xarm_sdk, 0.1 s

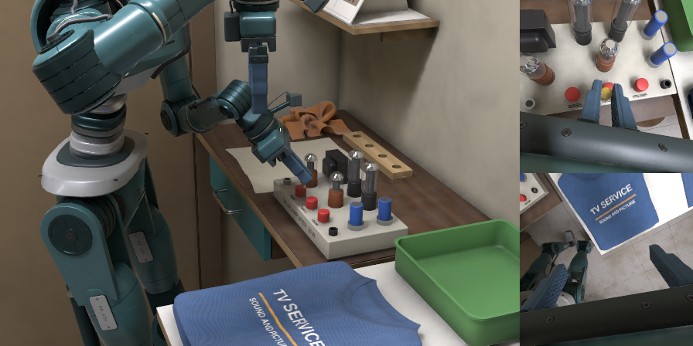R 330 -330 1209, 0 1 -100, 16 -99 -1, 110. L 380 36 914, 63 8 -77, 11 -99 -1, 14. Base. Camera 457 -1409 1567, -10 91 -41, 99 11 -1
right.set_servo_cartesian([330.1, -329.9, 1209.5, -179.5, -0.2, 9.4])
right.set_gripper_position(850)
left.set_servo_cartesian([380.4, 35.5, 914.3, -179.1, -39.6, 5.7])
left.set_gripper_position(110)
base.move(0.0, 0.0, 0.0)

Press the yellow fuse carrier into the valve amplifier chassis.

right.set_servo_cartesian([330.1, -330.3, 1209.5, -179.5, -0.2, 9.4])
left.set_servo_cartesian([403.4, -8.4, 914.3, -179.7, -39.8, 2.6])
left.set_gripper_position(0)
base.move(-0.1, -0.1, 0.0)
